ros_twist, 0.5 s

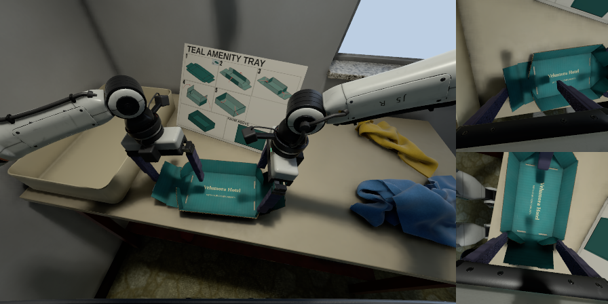R 404 -95 62, 1 14 -99, 99 -10 0, 128. L 427 144 72, -2 -15 -99, -9 -98 15, 128. Base. Head 0 50. Camera 145 0 519, 64 0 -77, 0 -100 0

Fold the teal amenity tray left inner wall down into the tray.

right_twist: {linear: {x: 0.005, y: 0.022, z: -0.001}, angular: {x: -0.01, y: 0.00, z: -0.01}}
right_gripper: {position: 0.107}
left_twist: {linear: {x: -0.008, y: -0.068, z: 0.072}, angular: {x: -0.22, y: 0.02, z: 0.00}}
left_gripper: {position: 0.128}
cmd_vel: {linear: {x: 0.000, y: 0.000}, angular: {z: 0.000}}
head: {pan: 0.00, tilt: 0.00}
